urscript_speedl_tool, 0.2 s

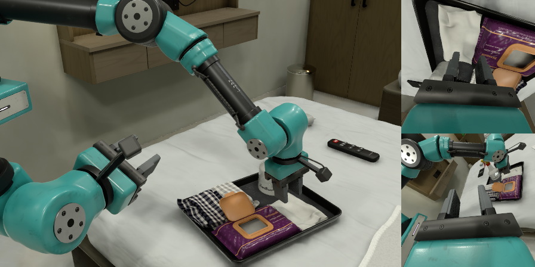R -107 334 607, 50 0 86, 75 50 -44, 40. L 202 583 867, 13 99 8, -83 15 -54, 35. Camera 1170, -1 44 90, 100 2 0

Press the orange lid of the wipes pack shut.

speedl(in_tool([0.000, 0.000, 0.000, 0.00, 0.00, 0.00]), a=5) # right
rq_move(147) # right
speedl(in_tool([-0.002, 0.010, -0.061, -0.09, -0.01, 0.09]), a=5) # left
rq_move(161) # left
